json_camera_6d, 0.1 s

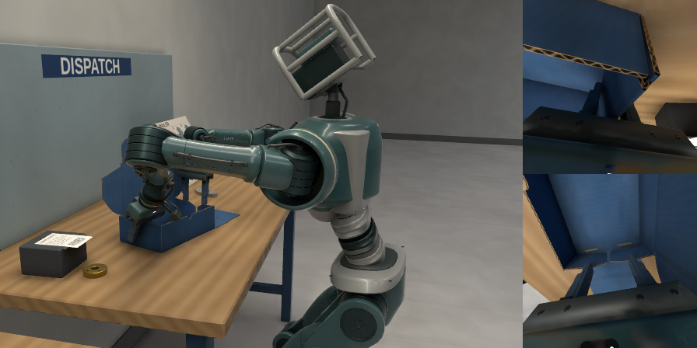R -217 83 1521, -4 98 22, -89 -14 44, 63. L -357 176 1332, -41 80 44, -51 20 -84, 30. Base. Camera 515, 2 -97 -23
{"right": {"position": [-0.217, 0.083, 1.521], "rotation": [-0.460, 0.171, -0.871, -0.887, -0.138, 0.441], "gripper": 0.063}, "left": {"position": [-0.357, 0.176, 1.332], "rotation": [0.755, 0.566, -0.331, -0.512, 0.195, -0.836], "gripper": 0.030}, "base": [0.000, 0.000, 0.000]}

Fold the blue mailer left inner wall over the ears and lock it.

{"right": {"position": [-0.215, 0.099, 1.527], "rotation": [-0.460, 0.186, -0.868, -0.887, -0.135, 0.441], "gripper": 0.064}, "left": {"position": [-0.363, 0.181, 1.329], "rotation": [0.756, 0.567, -0.328, -0.505, 0.185, -0.843], "gripper": 0.028}, "base": [0.000, 0.000, 0.000]}
